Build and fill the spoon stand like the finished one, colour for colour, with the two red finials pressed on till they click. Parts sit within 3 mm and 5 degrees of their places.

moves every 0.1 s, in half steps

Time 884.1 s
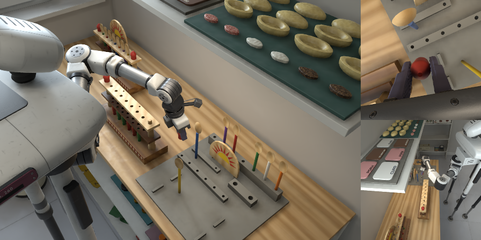C544 R500730469519598509546499411029e411673506

R400450558502476501500
R401454559502478501500
R408468553500482500500
R419482545500486500500
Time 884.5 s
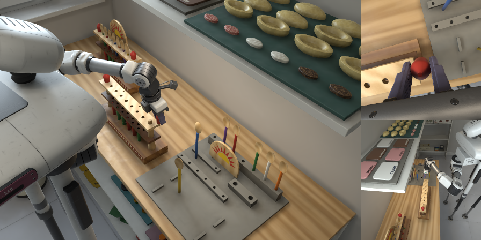C544 R480722480518598512558500418029e385673498

R436498535
R454508523499496502500
R477508512
R494504504500498500500
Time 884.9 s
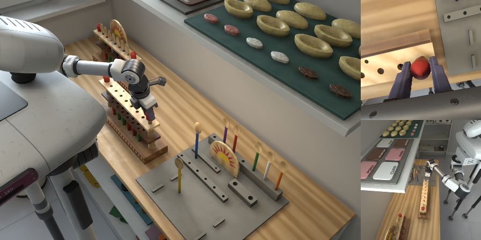C544 R471723484517598512560500420029e373676492

hold
hold
R500506500
R500512500
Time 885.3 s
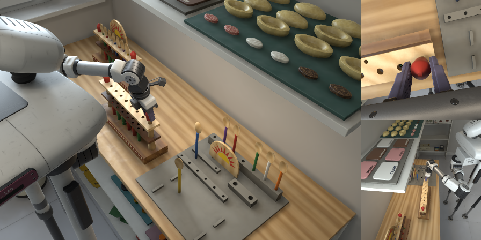C544 R471724484517598513561500420029e373676492

R502514501
R502514501
R501514498
R500514500
